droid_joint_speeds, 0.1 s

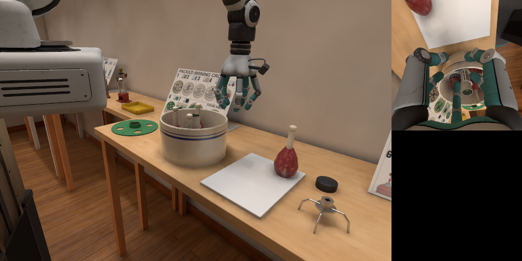R joints -18 33 109 1 39 -120, 539 159 1090, -1 0 -100, -74 68 1, 59, tips 0 -38 147, 36 -12 147, 22 30 146, -22 30 147, -35 -11 147. Torso joints 891. Base. Camera 170 -446 1269, 34 87 -36, 93 -36 2

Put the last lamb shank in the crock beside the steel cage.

[0.36, 0.27, -0.50, 0.03, 0.25, -0.13, 0.62, 0.000, 0.000, 0.000, 0.000, 0.000, 0.000, 0.000, 0.000, 0.000, 0.000, 0.000, 0.000, 0.000, 0.000, 0.000, 0.000, 0.000, 0.000, 0.00]
